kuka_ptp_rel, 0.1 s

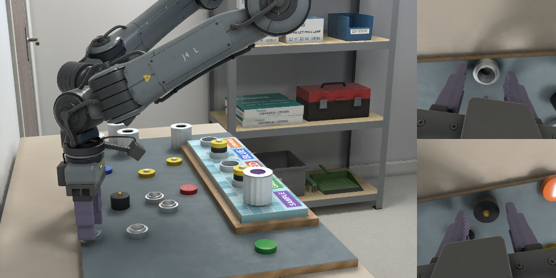R joints 18 -8 -29 48 -5 -68 35, 448 -20 57, 0 0 -100, 0 -100 0, 54. L joints 14 3 -19 55 -19 -66 21, 453 159 42, 0 0 -100, -25 -97 0, 54. Torso joints 747. Base. Camera 467 1105 474, -23 -93 -29, -97 24 -1

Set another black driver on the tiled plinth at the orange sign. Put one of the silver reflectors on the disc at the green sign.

R: PTP_REL {A1 0.52, A2 -0.25, A3 0.04, A4 -1.56, A5 0.09, A6 0.98, A7 -0.10}
L: PTP_REL {A1 0.36, A2 -0.08, A3 -0.24, A4 -1.14, A5 0.32, A6 0.79, A7 -0.19}
